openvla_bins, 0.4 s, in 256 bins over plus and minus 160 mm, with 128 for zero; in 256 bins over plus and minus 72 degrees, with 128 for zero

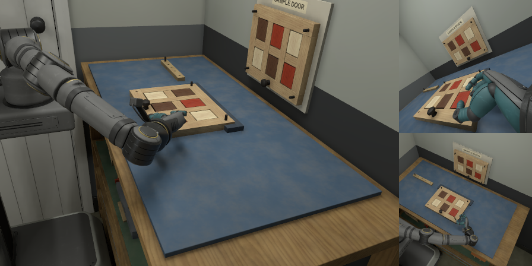R -91 -50 866, -39 -26 88, 92 -14 37, 17, tips 14 18 91, 14 60 92, 5 37 62. Base. Camera 482, 6 -87 -49

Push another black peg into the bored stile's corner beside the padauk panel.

128 124 126 128 128 128 56 128 128 128 128 128 128 128 128 128 128 128 128
